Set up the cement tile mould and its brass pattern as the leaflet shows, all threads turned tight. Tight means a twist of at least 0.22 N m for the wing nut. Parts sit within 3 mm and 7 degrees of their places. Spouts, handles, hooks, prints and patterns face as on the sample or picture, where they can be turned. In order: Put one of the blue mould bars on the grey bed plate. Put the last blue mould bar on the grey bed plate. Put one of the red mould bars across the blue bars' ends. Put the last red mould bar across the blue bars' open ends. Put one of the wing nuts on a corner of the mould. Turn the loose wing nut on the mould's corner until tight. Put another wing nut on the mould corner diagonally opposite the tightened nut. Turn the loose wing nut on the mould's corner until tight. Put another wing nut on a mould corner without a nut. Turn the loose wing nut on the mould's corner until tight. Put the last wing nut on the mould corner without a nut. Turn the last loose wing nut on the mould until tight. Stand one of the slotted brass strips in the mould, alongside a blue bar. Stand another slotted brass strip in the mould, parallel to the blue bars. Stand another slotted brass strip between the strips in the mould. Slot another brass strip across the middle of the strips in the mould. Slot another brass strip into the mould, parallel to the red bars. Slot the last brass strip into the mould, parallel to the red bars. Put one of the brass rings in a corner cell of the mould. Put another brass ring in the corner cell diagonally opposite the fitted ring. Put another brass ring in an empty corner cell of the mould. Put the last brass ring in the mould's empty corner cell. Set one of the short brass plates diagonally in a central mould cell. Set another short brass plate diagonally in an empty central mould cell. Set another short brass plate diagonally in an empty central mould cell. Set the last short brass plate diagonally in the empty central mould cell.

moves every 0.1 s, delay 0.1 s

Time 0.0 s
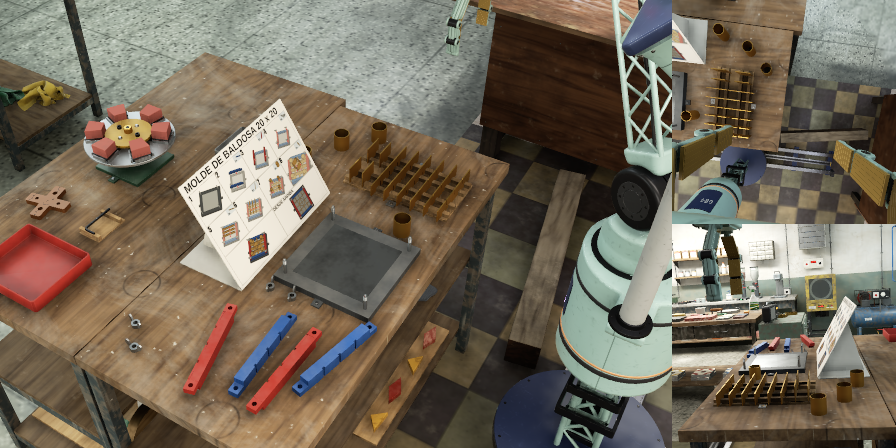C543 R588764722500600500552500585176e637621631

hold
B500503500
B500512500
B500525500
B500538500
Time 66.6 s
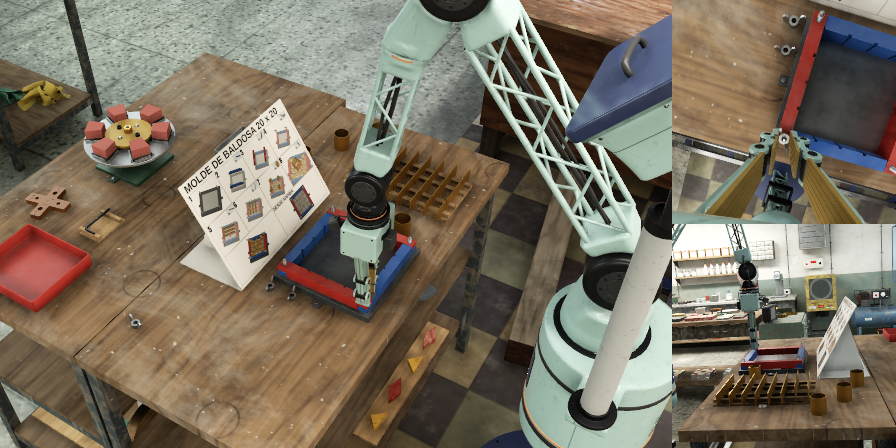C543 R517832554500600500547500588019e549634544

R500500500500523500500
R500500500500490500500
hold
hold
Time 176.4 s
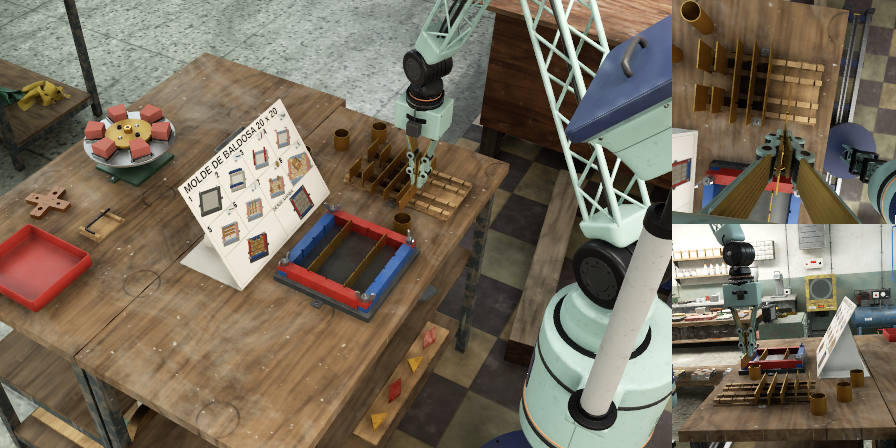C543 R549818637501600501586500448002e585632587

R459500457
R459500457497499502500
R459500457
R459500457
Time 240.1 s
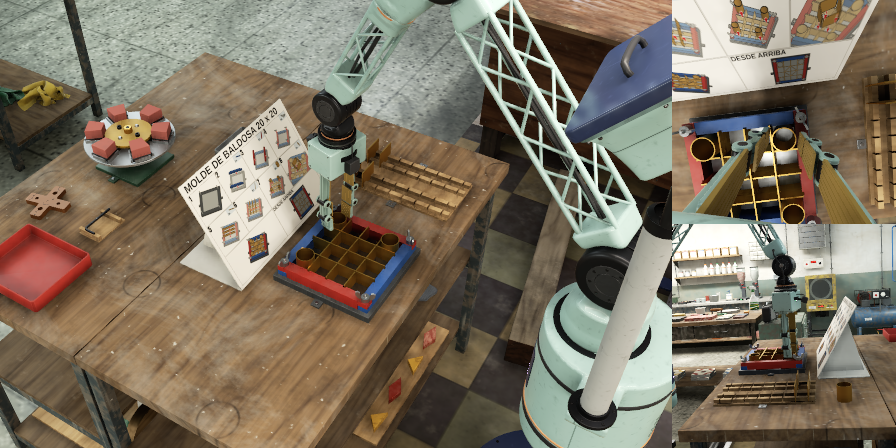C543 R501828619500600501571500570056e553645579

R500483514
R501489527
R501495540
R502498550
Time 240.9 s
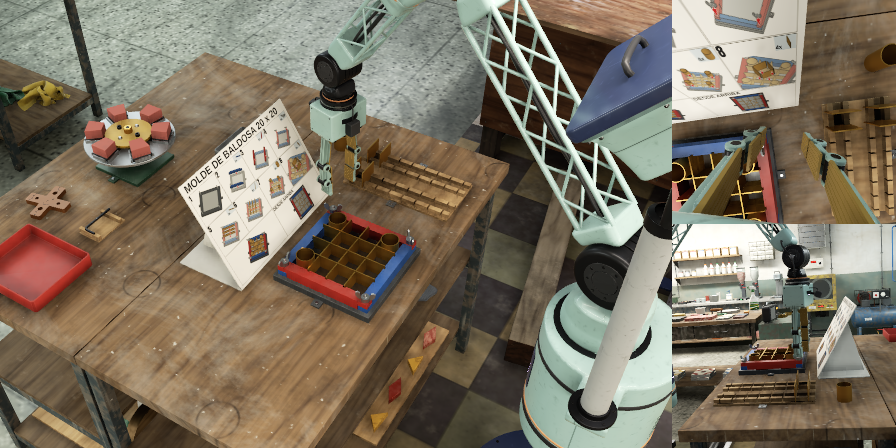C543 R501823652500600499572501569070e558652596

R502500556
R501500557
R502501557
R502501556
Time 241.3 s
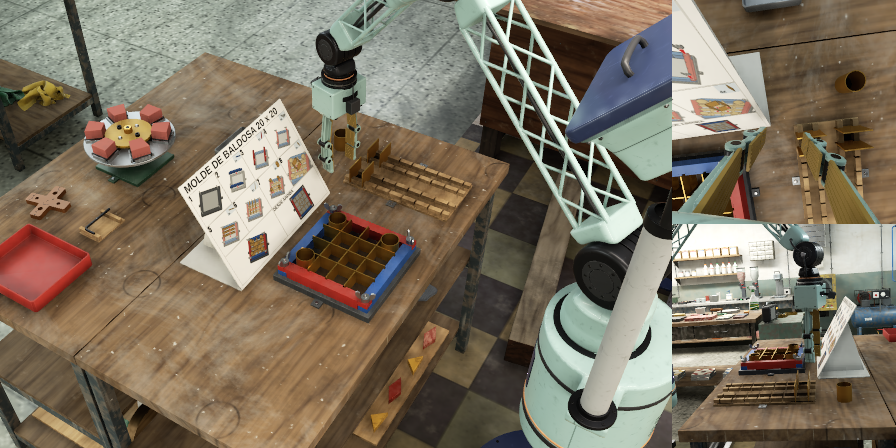C543 R502823672500600499572501569070e559658605

R502501556
R501500556
R501500557
R501501556
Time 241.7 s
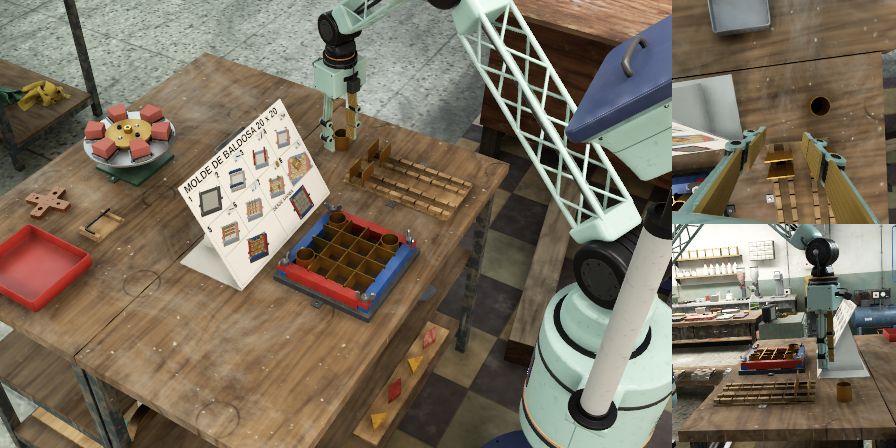C543 R503823698501600498572501569070e560672621

R501503552502501501500
R501505542
R500508527
R499508514
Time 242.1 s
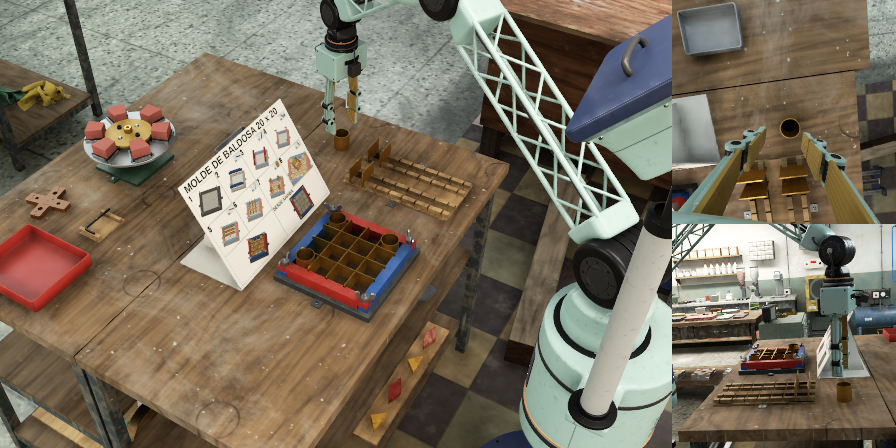C543 R503824715500600498572501569070e561683631

R499506506
R500504502
R500501500
hold
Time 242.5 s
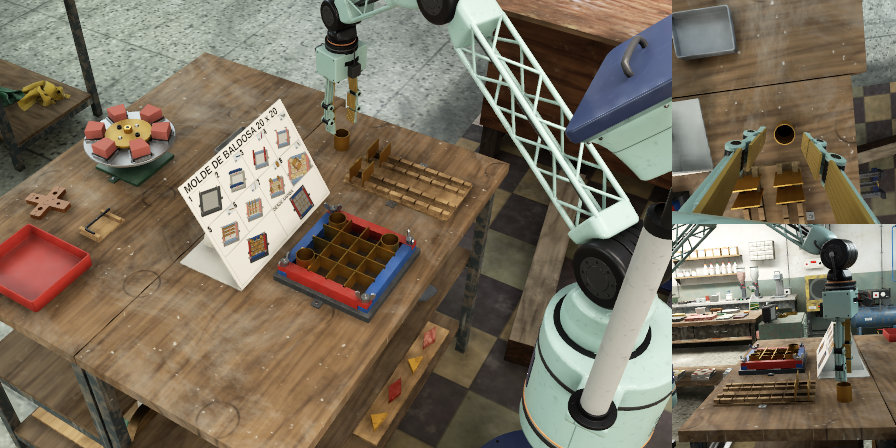C543 R503826717500600500572500569070e561684631

hold
R500509500
R501518500
R501523501
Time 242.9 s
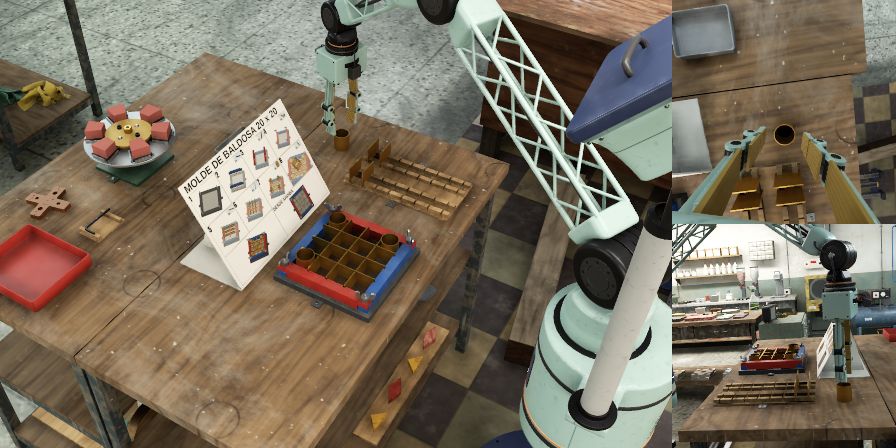C543 R503830717500600500572500569070e560686632

R501518501
R501511500
hold
R500500500
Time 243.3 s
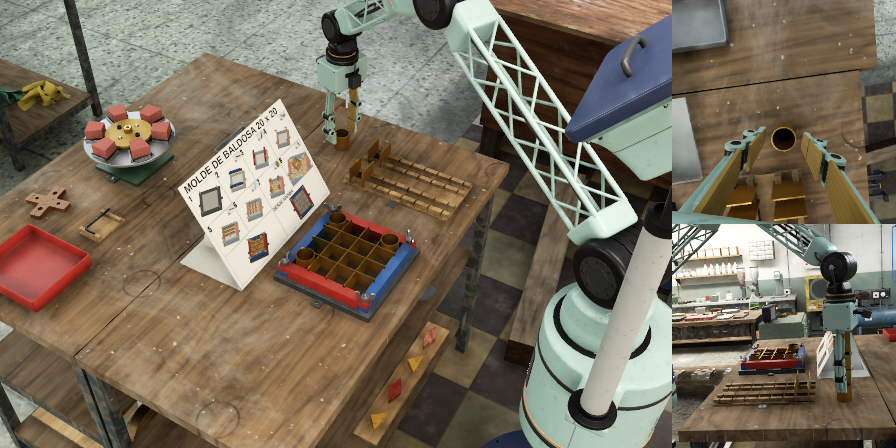C543 R503835717500600500573500569070e559688633

R499499500501500500464
hold
hold
R501500500
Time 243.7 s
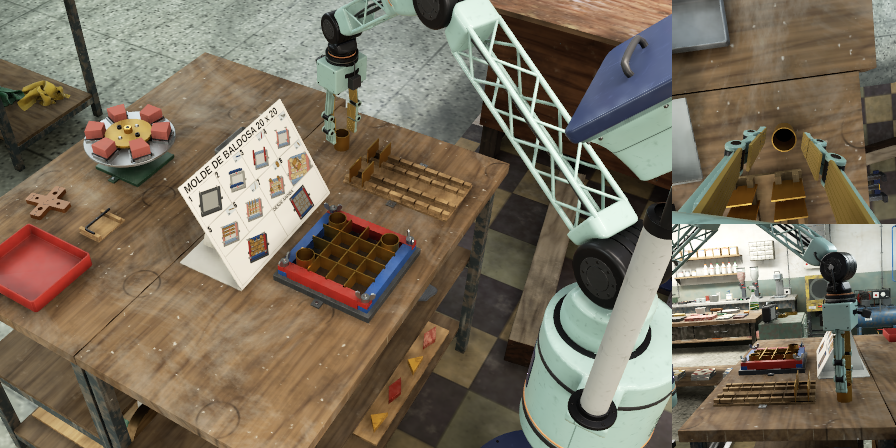C543 R503835717500600501572499569060e559688633

hold
hold
hold
hold
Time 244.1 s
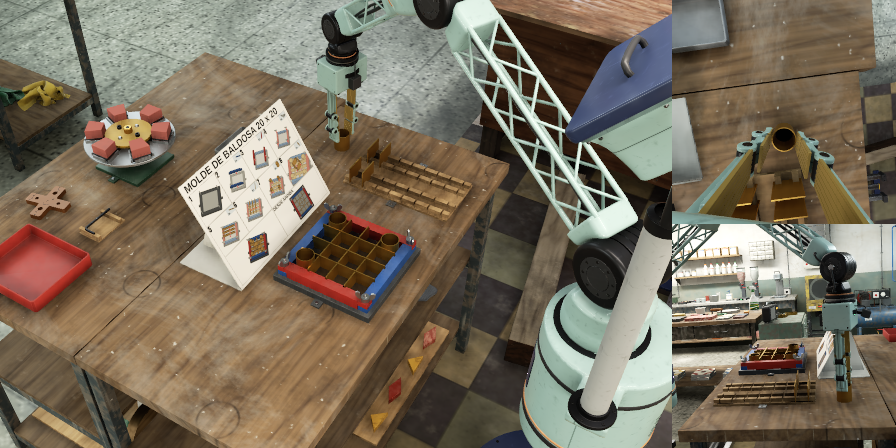C543 R503835717500600501572500569045e559688633

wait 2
R500490500
R500479498
R500463492
R501456484
R502456470499500499500
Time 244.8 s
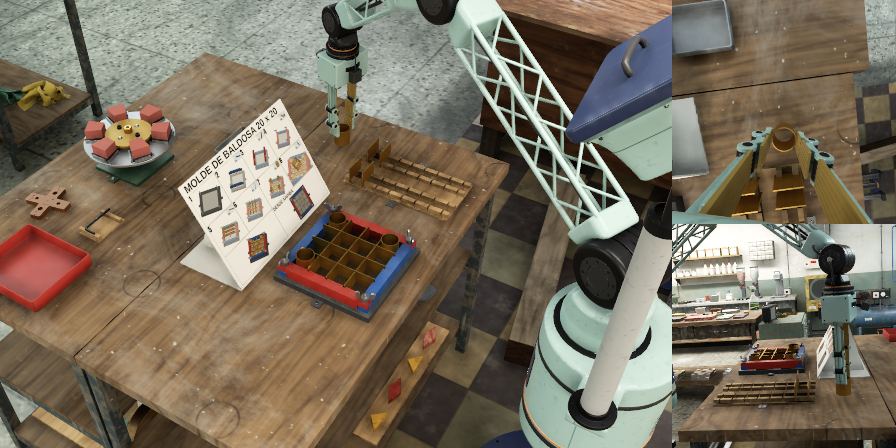C543 R503825715499600501573500569045e562679628

R503465457
R503480448
R503489443
R503497441
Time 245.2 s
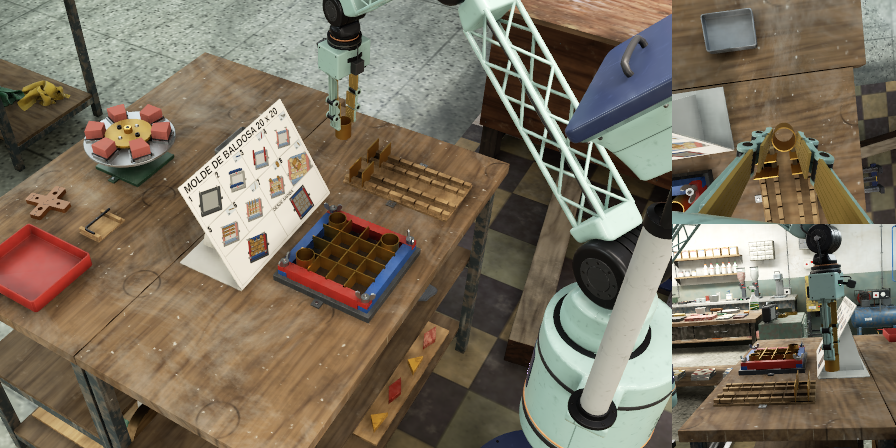C543 R505813697499600502573499569045e564662614

R503499441
R504500441
R504499441
R504500441
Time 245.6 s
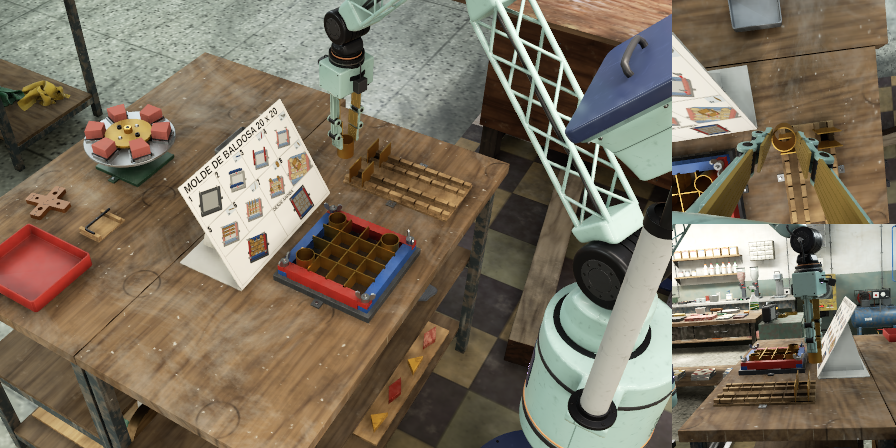C543 R507812673500600502573499569045e565650600

R504500441
R504500441498499499500
R504499441
R503500441
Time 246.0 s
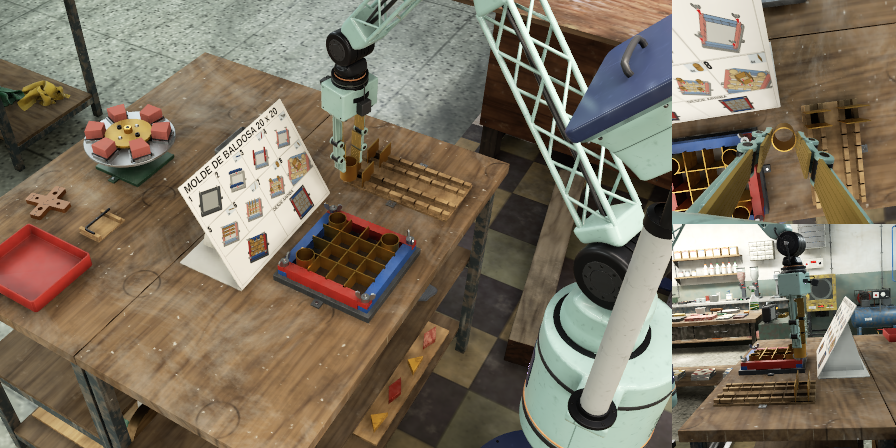C543 R508812649500600503572498569045e566641587

R503500441
R503500441
R504500441
R504500441
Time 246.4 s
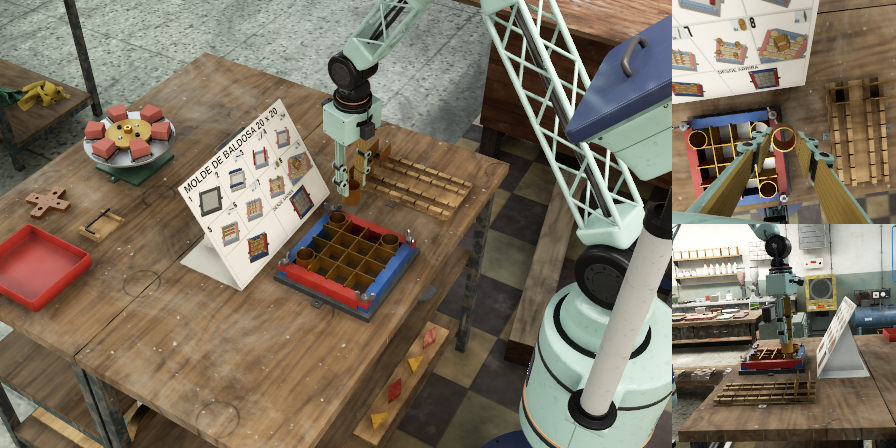C543 R510812625500600503572498569045e566634574

R504500441
R504499441
R503500441
R503500441
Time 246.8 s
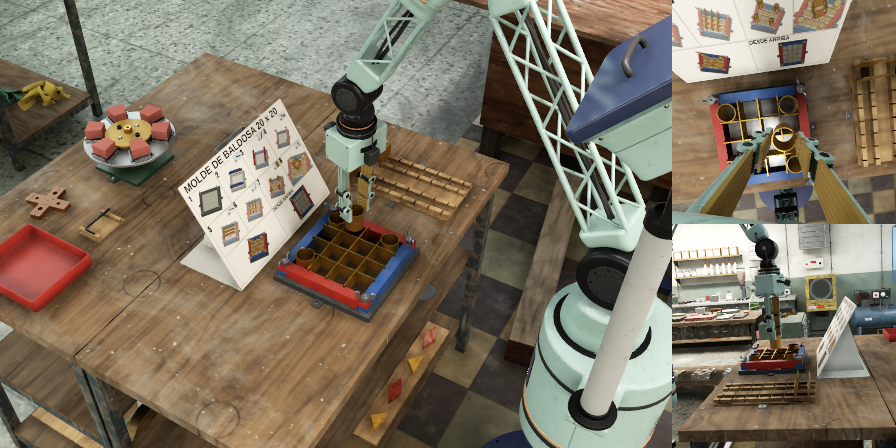C543 R512812601500600503572498569045e567629561

R504500441
R504500443
R503501447
R502505458
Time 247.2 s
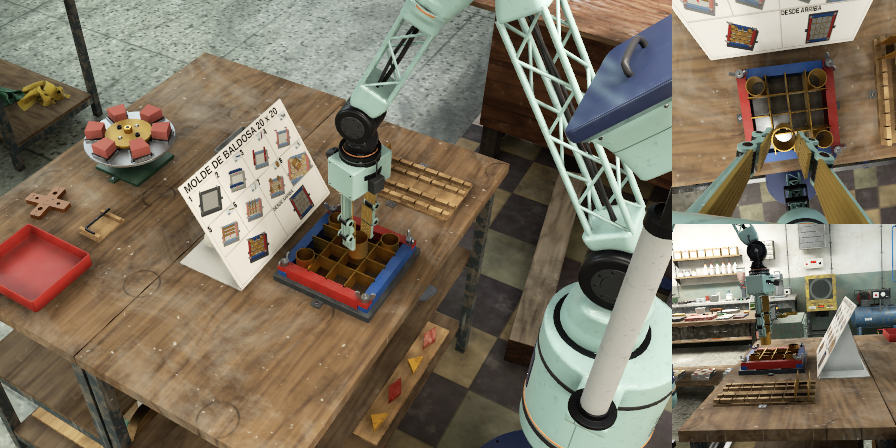C543 R513812580500600503572498569045e567626551

R501510470
R501514485
R499515495
R499511500
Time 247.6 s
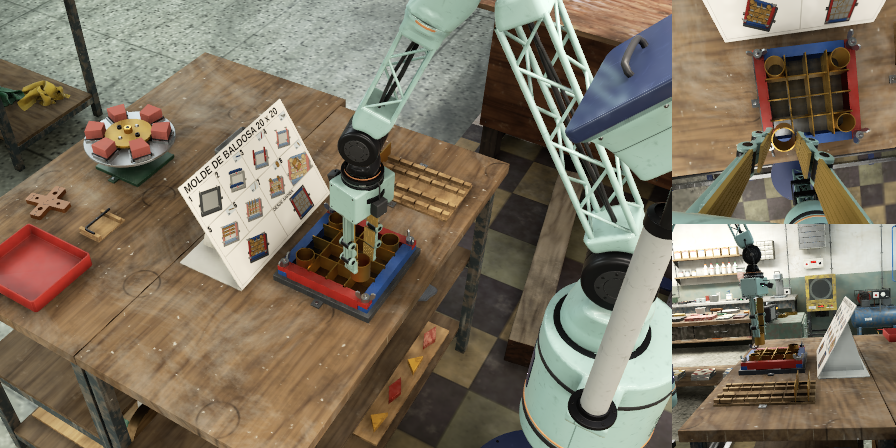C543 R514816566500600502572499569045e562627546

R499506500
R500502500
hold
hold
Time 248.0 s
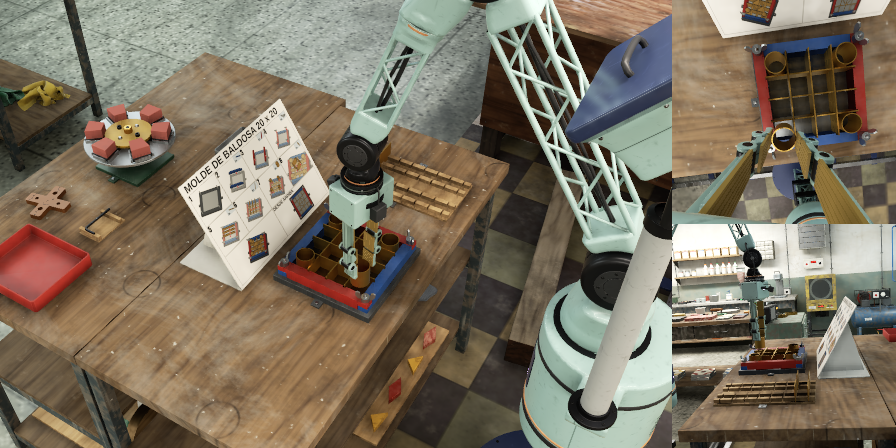C543 R514819566500600501572499569045e561628547

hold
R500501500
R500503500500499501500
R500505500
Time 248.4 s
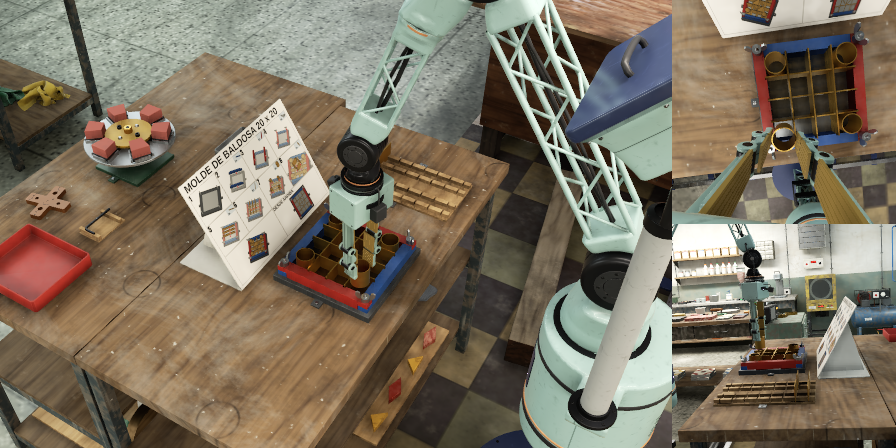C543 R514819566500600501572499569045e561628547

R500505500
R500504502
R499503503
R500503503
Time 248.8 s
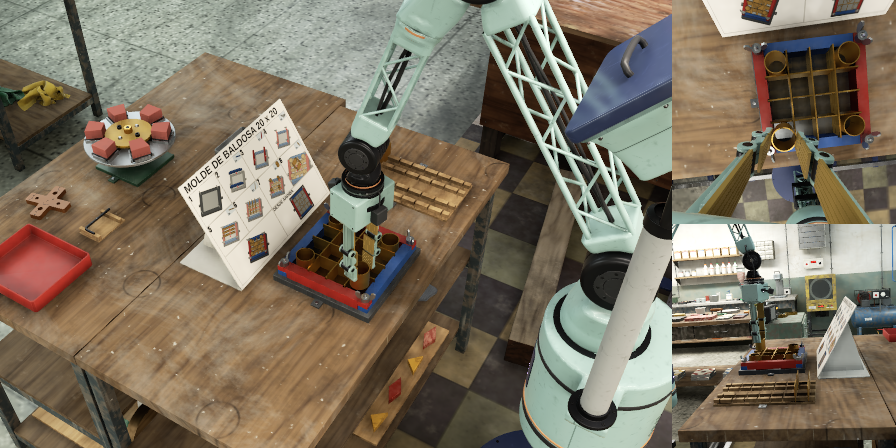C543 R514821567499600501571500570045e559629548

R500505501
R500508500
R500510499
R500511499
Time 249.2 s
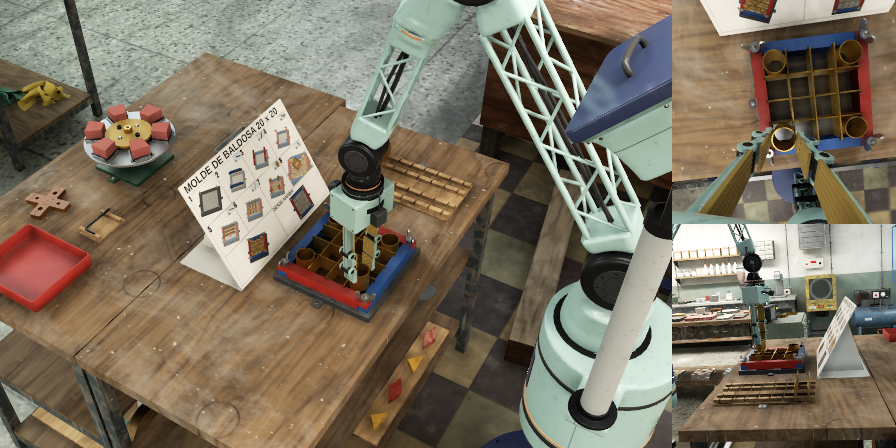C543 R514825567499600500571500570045e556631549

R501512499
R500511499
R500509499
R500505500
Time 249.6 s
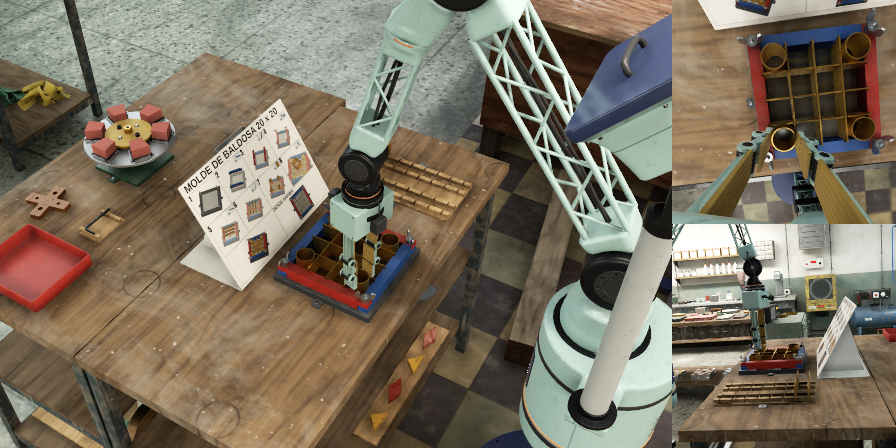C543 R514829567500600501571500570045e552634551

R500503500
R500501500
hold
hold
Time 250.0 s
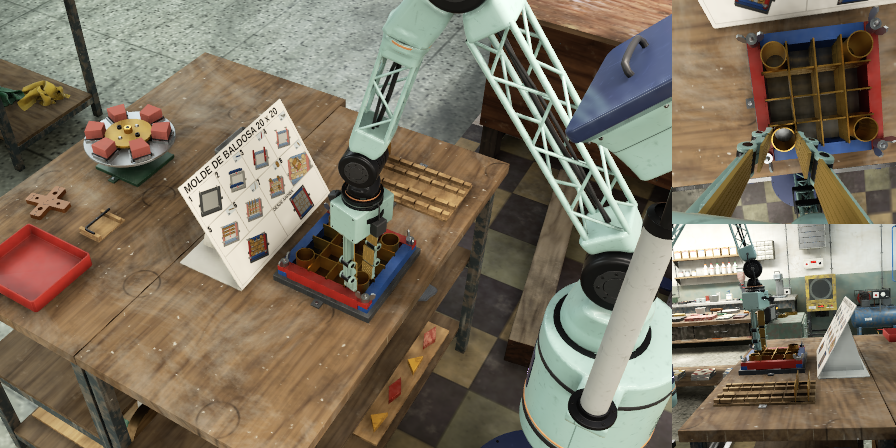C543 R514830567500600501571500570045e552634551

R500501500500500500511
hold
hold
hold
hold
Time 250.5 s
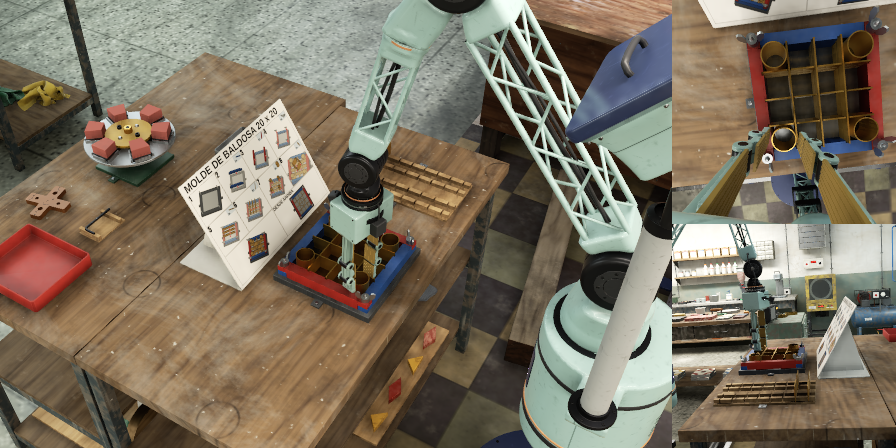C543 R514830567500600501571500570056e552634551

hold
R500495500
R500487501500501500500
R501482506500502500464
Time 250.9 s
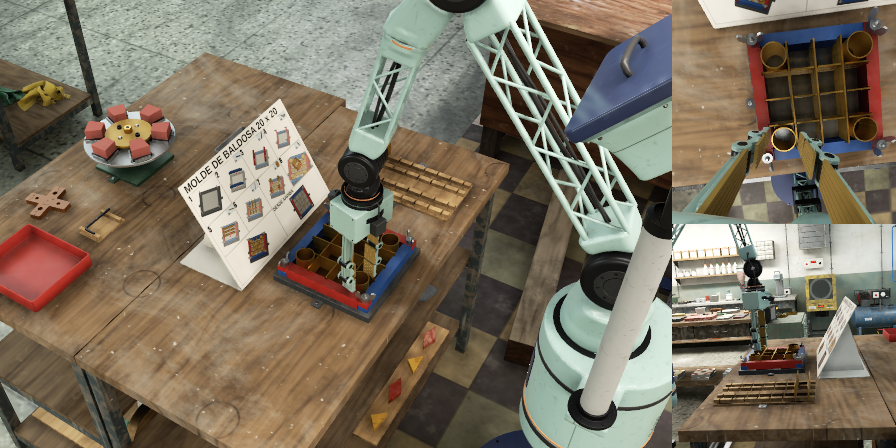C543 R514828567500600501572500570056e554633550

R502483516500505500500
R505489529499508500500
R507495541499512500500
R508499550500514500500
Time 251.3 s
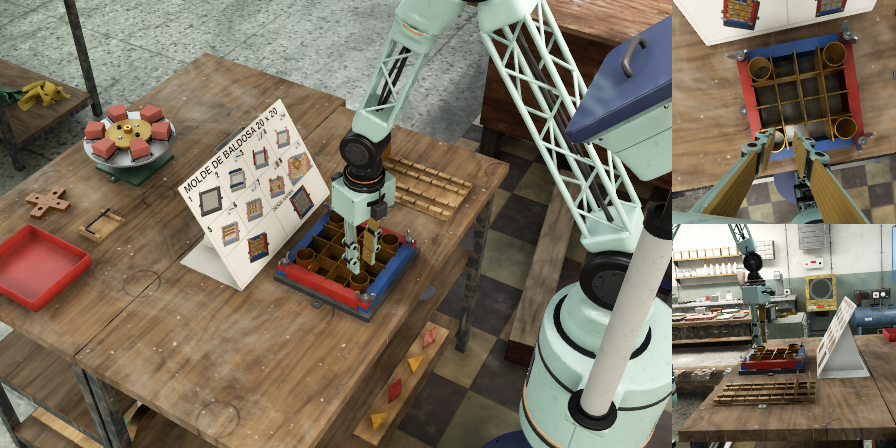C543 R516823577499600500579501561021e560631555

R508501554501515499500
R509501555501516499500
R509501555501516499500
R509500555502516500500
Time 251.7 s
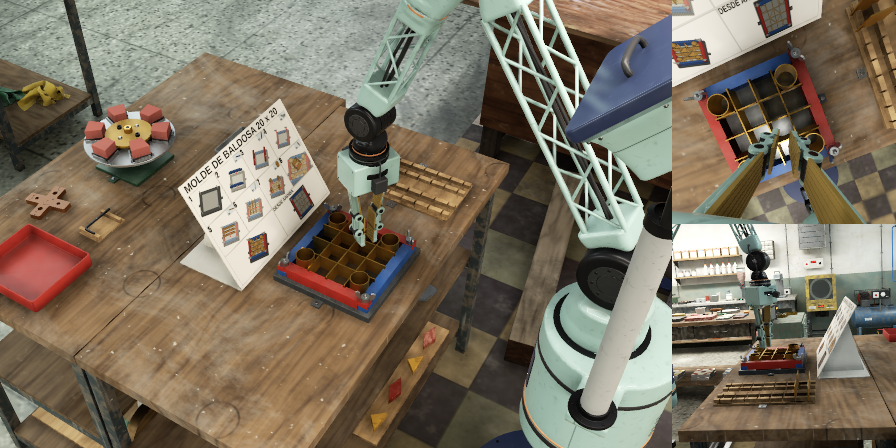C543 R519823600500600498590501543020e563633569

R509500555502516500500
R510500555502516499500
R509501555502516499500
R509501555503516499500
